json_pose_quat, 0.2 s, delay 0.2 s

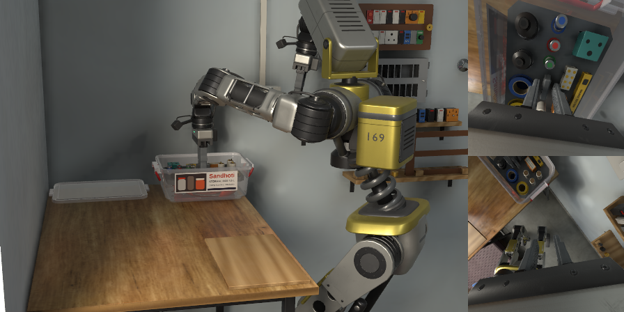R 269 -182 323, 16 5 -99, 26 -96 -1, 30. L 523 -39 93, 0 0 -100, 67 -74 0, 26. Base. Camera -572 1674 594, 48 -85 -23, -87 -50 1
{"right": {"position": [0.269, -0.182, 0.323], "rotation": [0.014, -0.988, -0.132, -0.084], "gripper": 0.030}, "left": {"position": [0.523, -0.039, 0.093], "rotation": [0.000, 0.932, 0.362, -0.003], "gripper": 0.026}, "base": [0.000, 0.000, 0.000]}

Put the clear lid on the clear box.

{"left": {"position": [0.523, -0.035, 0.121], "rotation": [0.002, 0.931, 0.364, -0.003]}}
